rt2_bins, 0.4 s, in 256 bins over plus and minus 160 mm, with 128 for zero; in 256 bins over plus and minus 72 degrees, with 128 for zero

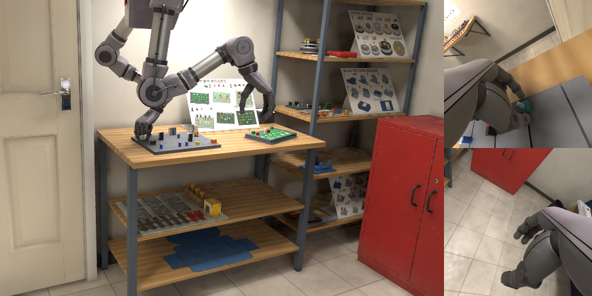R 313 -288 283, -21 -5 -98, 98 0 -21, 60, tips 15 9 125, 24 84 126, 5 84 125, -14 85 122, -36 84 110. L 9 336 32, -1 -1 -100, 86 51 -1, 14, tips 15 -26 125, 22 -67 126, 5 -44 74, -11 -40 66, -27 -38 59. Base. Camera -180 -1658 564, 26 93 -27, 96 -26 6

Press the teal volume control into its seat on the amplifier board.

0 128 128 128 128 128 128 95 128 128 128 128 128 128 128 128 128 128 128 128 128 128 128 128 128 127 128 128 128 236 128 123 128 128 133 128 128 128 128 128 128 128 128 128 128 128 128 128
